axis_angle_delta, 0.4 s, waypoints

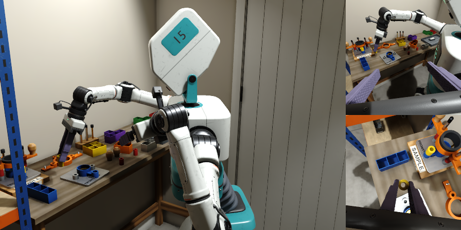R 566 -31 965, 35 18 -92, 46 -89 0, 25. L 237 232 1148, 31 -83 -46, -89 -43 17, 128. Base. Camera 199 1270 1515, -5 -96 -28, -100 5 0

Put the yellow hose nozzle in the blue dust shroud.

right position: -11.0 -5.3 -2.0; rotation: 0.00 0.07 -1.00 10.7; gripper: 0.0
left position: 0.0 0.0 0.0; rotation: 0.81 -0.05 0.59 0.1
base: 0.0 0.0 0.0
